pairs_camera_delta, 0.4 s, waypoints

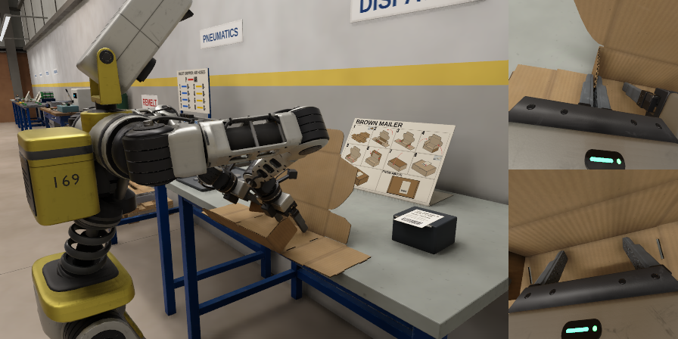R 109 158 1123, 48 70 53, 60 17 -78, 100. L 7 100 1210, 66 45 60, 60 17 -78, 3. Base. Camera 431, -2 -97 -23

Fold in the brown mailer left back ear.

R: position x=+1 y=+9 z=+1 rotation rx=-0.6 ry=+0.2 rz=+0.7 grip=+1 | L: position x=-7 y=+26 z=+1 rotation rx=-17.9 ry=-5.1 rz=+24.9 grip=-3
